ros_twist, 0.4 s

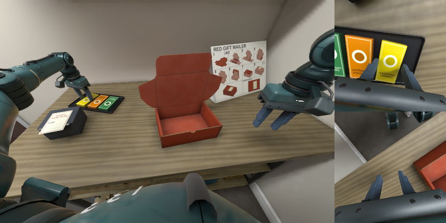R 395 -230 146, 1 1 -100, 1 100 1, 40. L 534 587 31, 4 1 -100, 10 100 1, 58. Base. Head 12 42. Camera 110 16 401, 73 16 -67, 21 -98 0

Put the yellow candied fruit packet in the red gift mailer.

right_twist: {linear: {x: 0.000, y: 0.000, z: 0.000}, angular: {x: 0.00, y: 0.00, z: 0.00}}
right_gripper: {position: 0.040}
left_twist: {linear: {x: 0.000, y: 0.000, z: -0.001}, angular: {x: 0.00, y: -0.01, z: 0.00}}
left_gripper: {position: 0.052}
cmd_vel: {linear: {x: 0.000, y: 0.000}, angular: {z: 0.000}}
head: {pan: 0.00, tilt: 0.00}
